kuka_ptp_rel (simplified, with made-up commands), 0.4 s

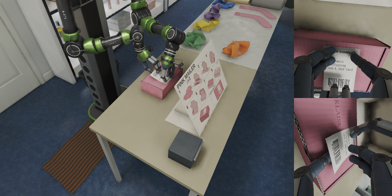R joints -39 -13 115 -5 -97 40, 429 -40 864, 73 -3 -68, 68 -3 73, 26, tips 0 -25 146, 12 19 147, -12 19 146. L joints -24 14 86 36 -84 116, 505 -41 851, -2 1 -100, -1 -100 -1, 29, tips 0 24 145, 12 -23 146, -12 -22 147. Torso joints 664. Base. Camera 913 -794 1597, -41 55 -73, 83 55 -5

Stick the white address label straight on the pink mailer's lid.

R: PTP_REL {A1 -1.23, A2 -0.86, A3 2.16, A4 1.49, A5 -3.66, A6 0.47}
R: GRIP(23.6)
R: SET_thumb({thumb_x 0.0, thumb_y 3.8, thumb_z -0.1})
L: PTP_REL {A1 -0.05, A2 -0.17, A3 0.32, A4 -0.04, A5 -0.04, A6 0.08}
L: GRIP(34.4)
L: SET_middle({middle_x 0.0, middle_y -1.2, middle_z -0.4})
